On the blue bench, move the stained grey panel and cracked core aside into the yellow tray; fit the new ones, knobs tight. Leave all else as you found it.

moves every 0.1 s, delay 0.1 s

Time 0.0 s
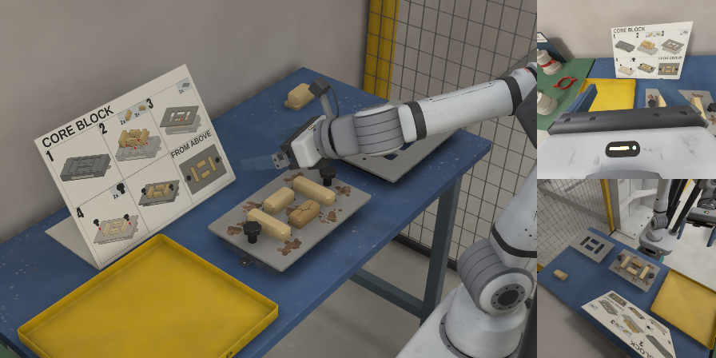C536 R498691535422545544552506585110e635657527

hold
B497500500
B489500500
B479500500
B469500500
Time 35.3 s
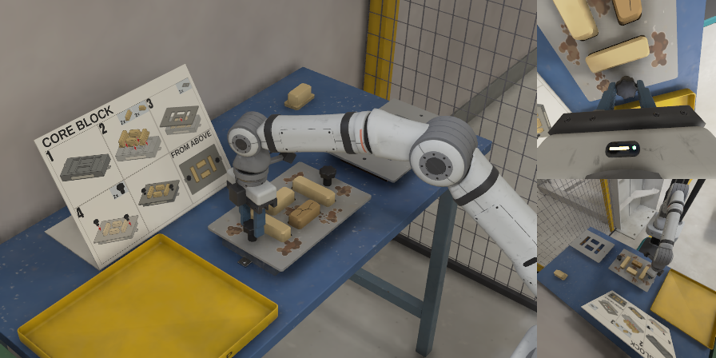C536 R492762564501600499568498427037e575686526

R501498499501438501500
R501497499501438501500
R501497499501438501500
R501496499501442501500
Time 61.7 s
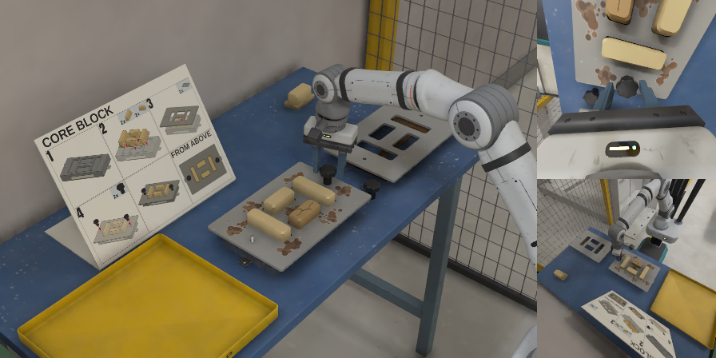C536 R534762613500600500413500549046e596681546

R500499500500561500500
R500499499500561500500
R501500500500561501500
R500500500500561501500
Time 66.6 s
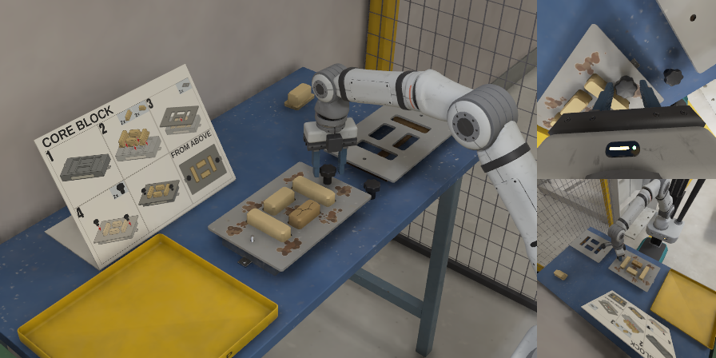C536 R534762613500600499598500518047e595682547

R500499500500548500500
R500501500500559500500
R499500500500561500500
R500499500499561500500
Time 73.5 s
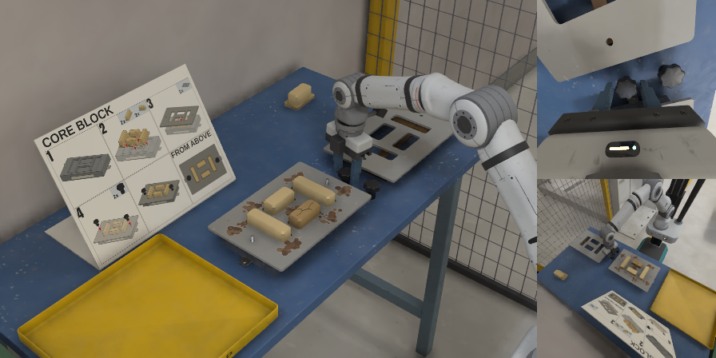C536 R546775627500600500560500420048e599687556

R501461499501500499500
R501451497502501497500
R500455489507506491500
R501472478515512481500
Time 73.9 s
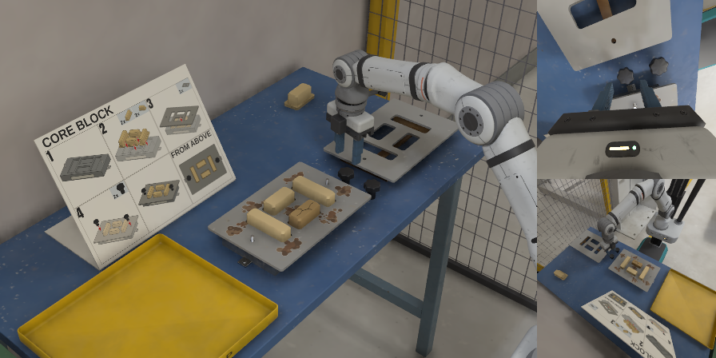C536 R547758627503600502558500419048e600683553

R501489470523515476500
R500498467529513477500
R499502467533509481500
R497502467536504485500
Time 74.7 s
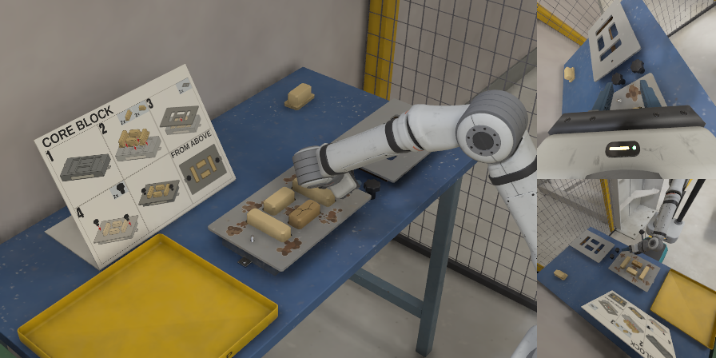C536 R545754600538554575552555434048e592671522

R487503462526475514500
R486504461519472519500
R486505459511471523500
R485506458504470525500
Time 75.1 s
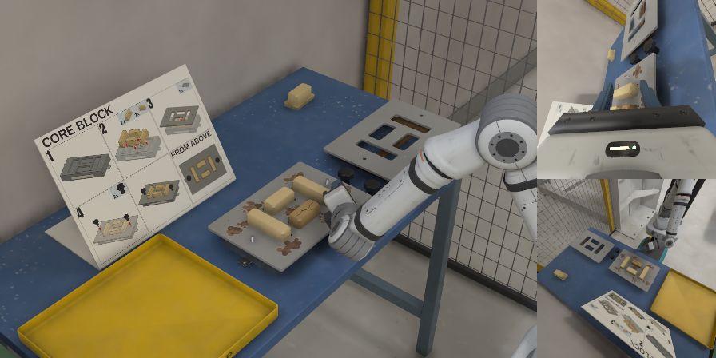C536 R540755584496527596551583479048e596666511

R485509459497471526500
R485515461491473526500
R486523470490479522500
R489529486495487515500
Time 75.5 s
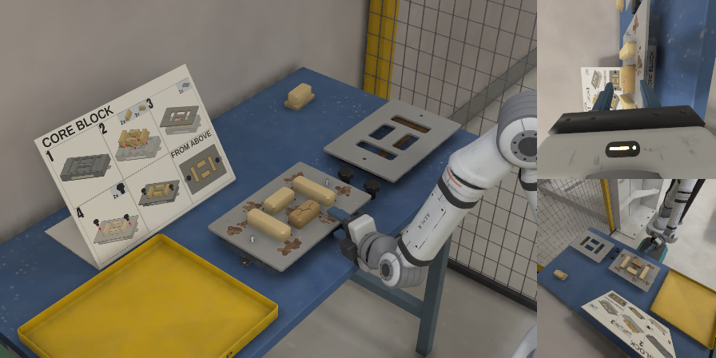C536 R534760566449522583523597488048e602662506

R492525498499494508500
R497513502
R500501501
hold
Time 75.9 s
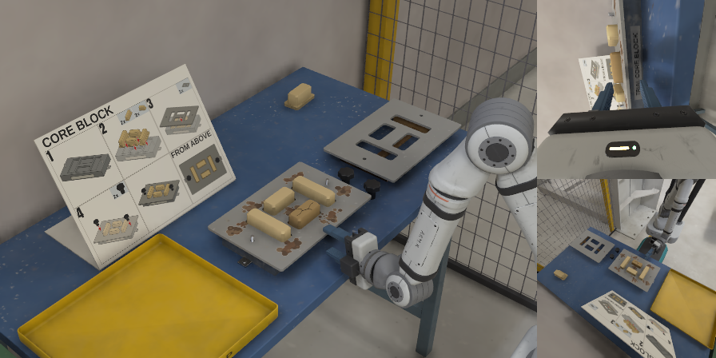C536 R532768564441519578514598487048e592668511

R499500501500500500500
R498501503500500500471
R496502507
R493503511499500499500
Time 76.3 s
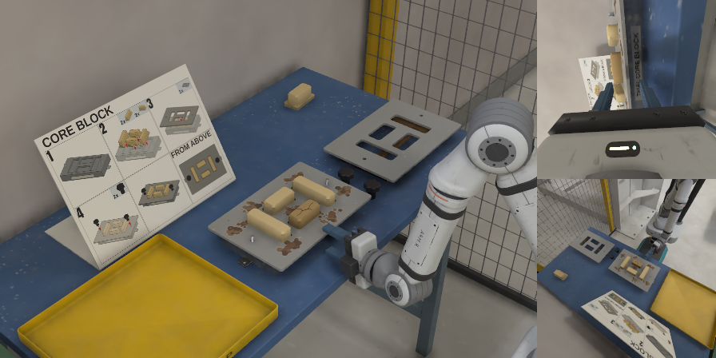C536 R531768565440519578514598487043e592668511

R491503514
R490501514
R491501513
R494497509502500502500
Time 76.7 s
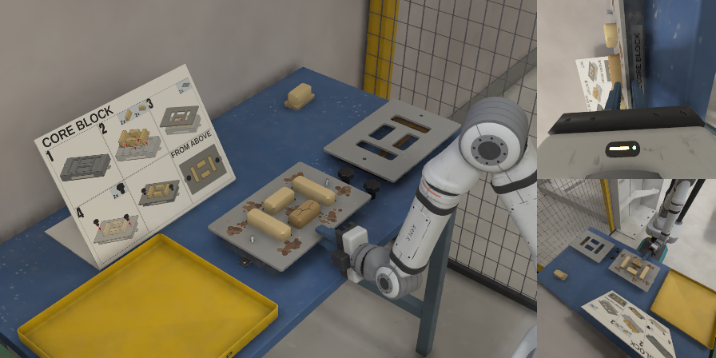C536 R527769571441520578514598486019e591669514

R497492503505500505500
R499488500507500508500
R500486499508500509500
R498489503506500507500
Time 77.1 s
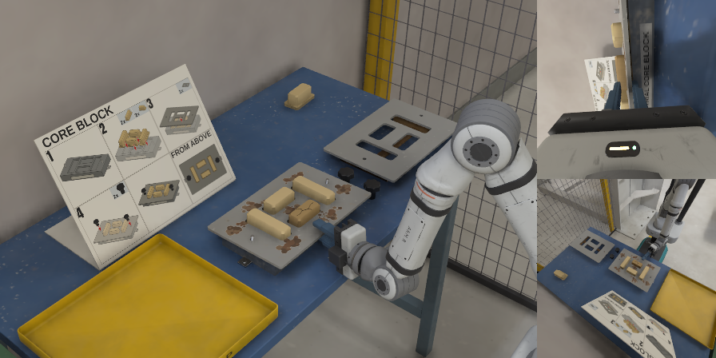C536 R526766572440509579506600493019e588671516

R494495509503500504500
R492498511499500500500
R494499508495500494500
R497497504495500494500
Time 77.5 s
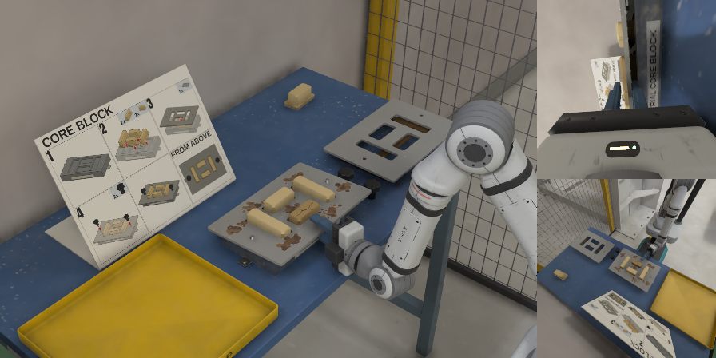C536 R524765575439507579504600494019e587673517

R500497502497500497500
R500500501
hold
hold
R500499500500500500481
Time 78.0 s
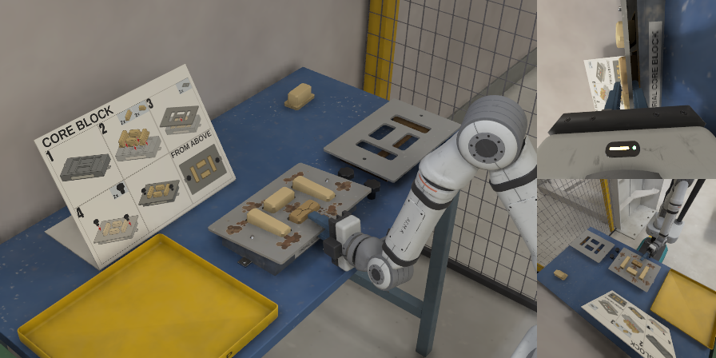C536 R523764575440513579509599491019e591670516

hold
hold
hold
hold
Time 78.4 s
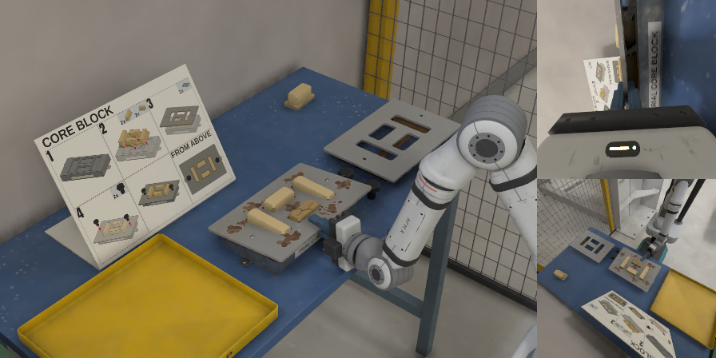C536 R524765575440513579510599490006e591670516

hold
R500495500501500501500
R500488500503500503500
R500480500505500505500
R500473499507500507500
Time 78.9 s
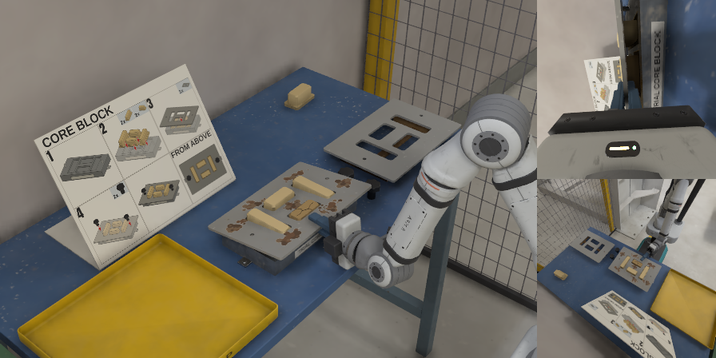C536 R523762575440513579509599491006e592669516

R494472493507500507500
R484475483
R473482473
R466489465502499501500
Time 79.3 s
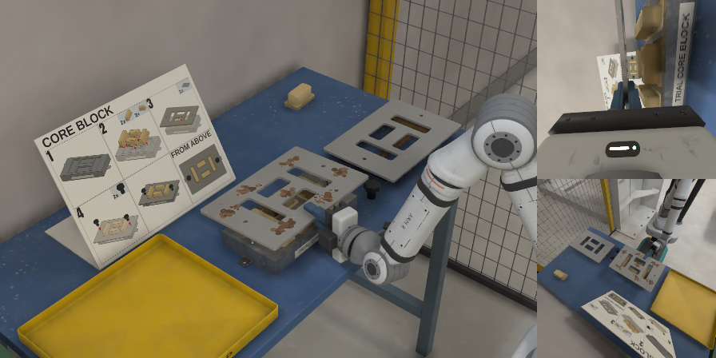C536 R519753571440506580504600495006e595666512

R462494462
R460495461502498501500
R461494461501498500500
R461495461500498500500
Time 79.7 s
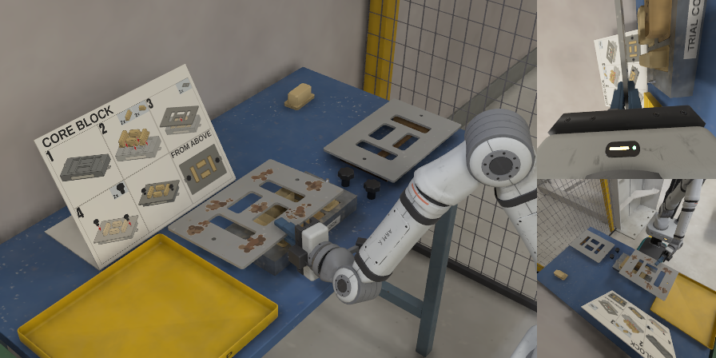C536 R503751555440508580505600494006e590668503

R461494461500499500500
R461495461501499500500
R461494461501499500500
R462494461501498500500
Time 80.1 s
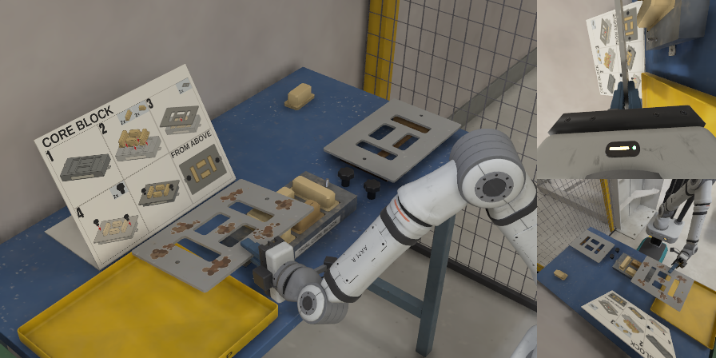C536 R487751538440513579509599491006e584671494

R461494461500499500500
R461494462500499499500
R459494465498499498500
R457494470496499496500
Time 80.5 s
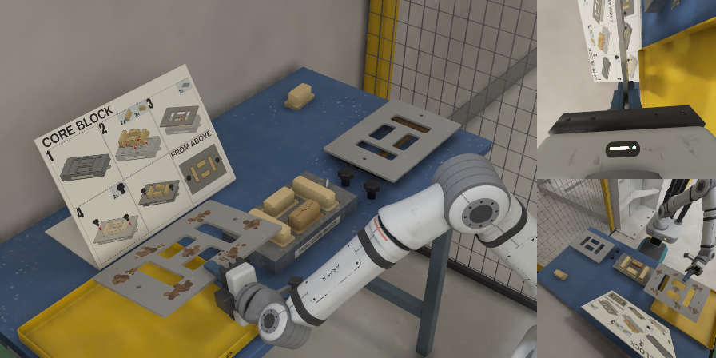C536 R473750523441517579513598488006e577677486

R455494477495499493500
R453495483493498491500
R458496490492499491500
R466497495493499492500
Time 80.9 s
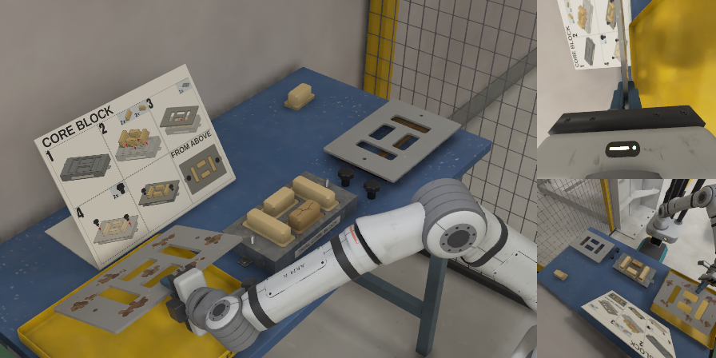C536 R452750511445538574529592474006e568686482

R475500499494499493500
R484503503495499494500
R491506505497500496500
R496507504500500498500
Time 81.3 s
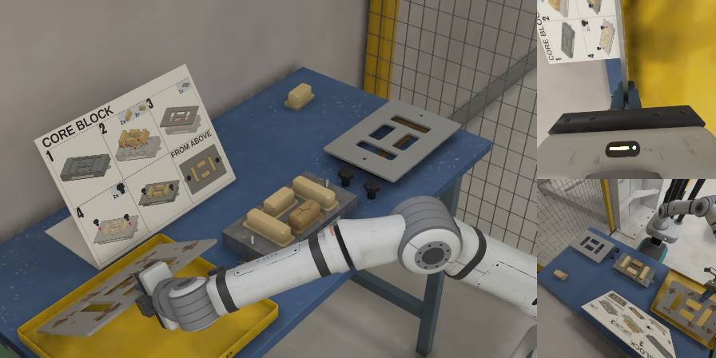C536 R442752511451555568542583463006e561695483

R499505501
R501500500502500502500
hold
hold
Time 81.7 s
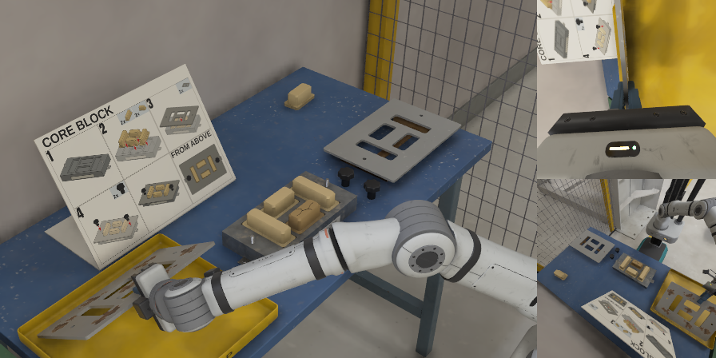C536 R441755512452555568543583463006e559698484

hold
R500499500500501500539
hold
R501500500500501500500
hold
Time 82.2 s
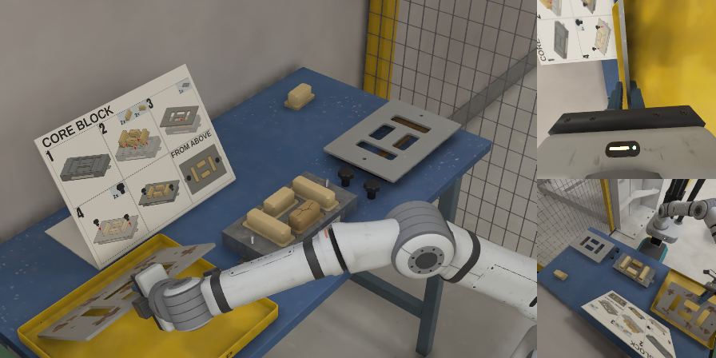C536 R441755512452556568543582463018e559698484

hold
hold
hold
hold
R500497500503500503500
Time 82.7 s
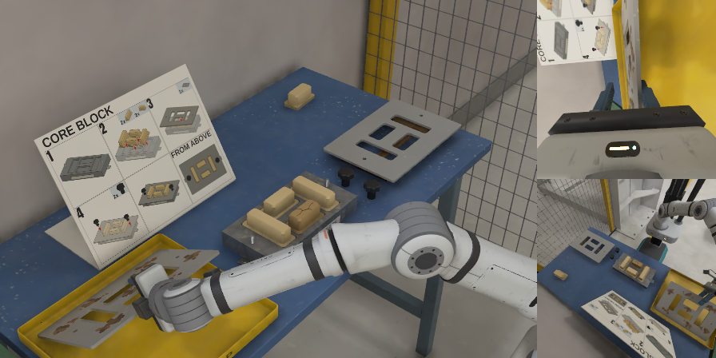C536 R441755512453556568543582463045e559698484

R499494501508500509500
R502491497509500510500
R507489490505500506500
R511494486500500501500
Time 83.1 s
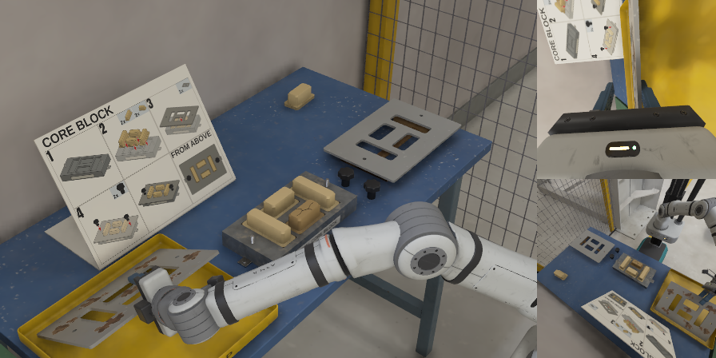C536 R441754511448545572535589470046e559697483

R510508487496500496500
R508524491493500493500
R508533493492500491500
R509536494491500490500
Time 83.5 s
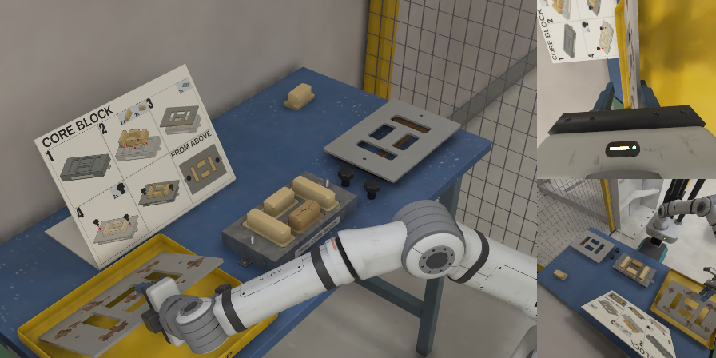C536 R445757506450550571538586466045e561695481

R507535495491500490500
R506527494493500491500
R507516491494500493500
R508507488495500495500
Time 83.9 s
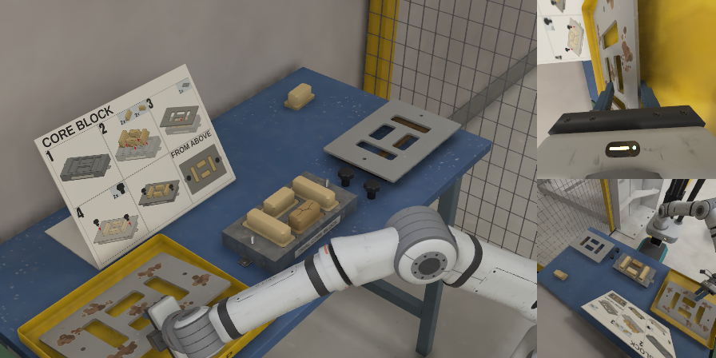C536 R448771504458564564549576457045e559699481

R509501488497500497500
R509497488
R509490488499500499500
R508490491
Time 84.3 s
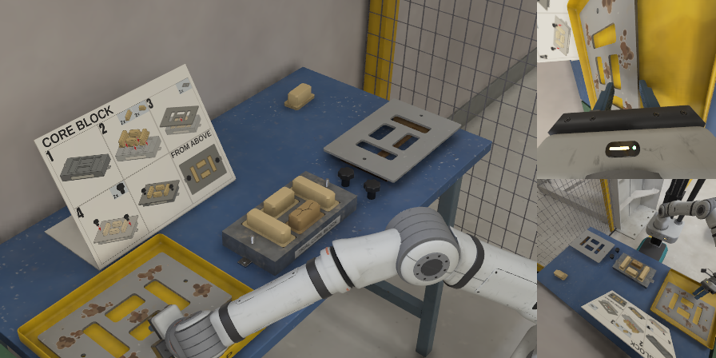C536 R452773499461569561553571454045e560697480

R504495496
R501500499
hold
hold
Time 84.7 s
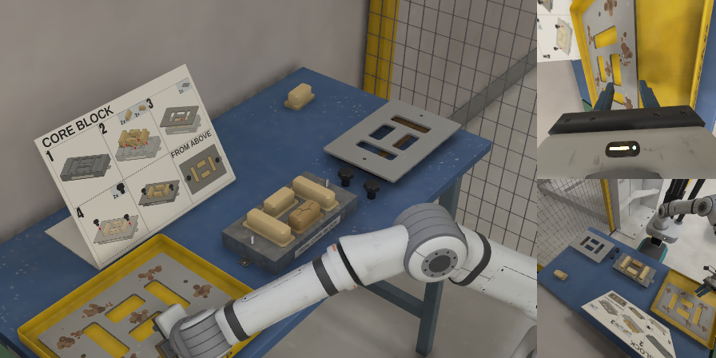C536 R454770497461570560553570453045e562695479

R501485499500500499540
R503471500498500498540
R510460508494503498540
R518462519491506499536
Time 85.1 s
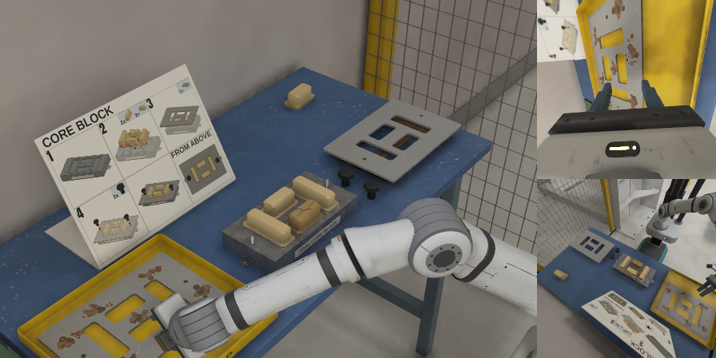C536 R455762497463572559554568451058e563693479

R527475532488509501500
R534490540487511502500
R536499545486514504500
R536501545486515505500
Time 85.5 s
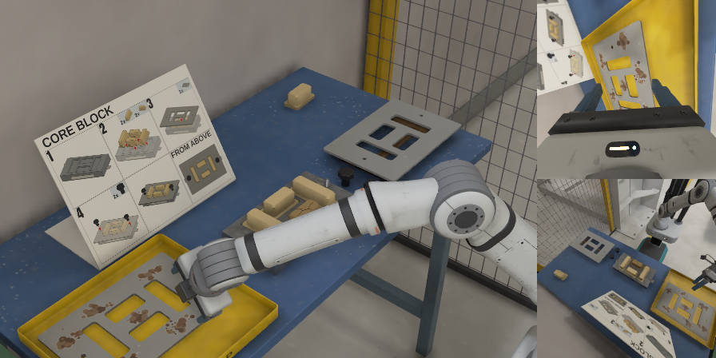C536 R466754511469581550545559433090e572681488

R537501545486516506500
R536501545486517507500
R536500545487518508500
R535500545487519508500
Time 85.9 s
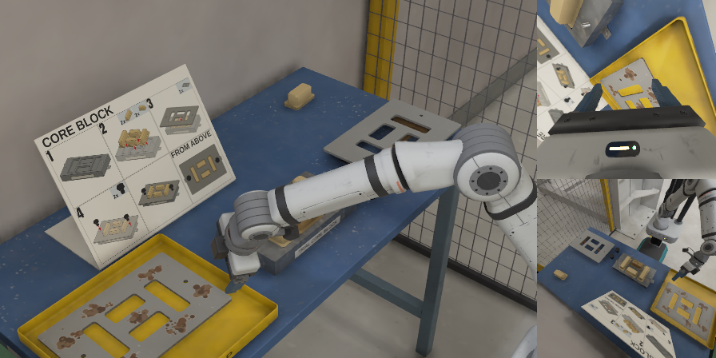C536 R481754531472587540521546414090e583672499

R535500545488520509500
R535500545489521510500
R535500545489521510500
R535499546489522511500
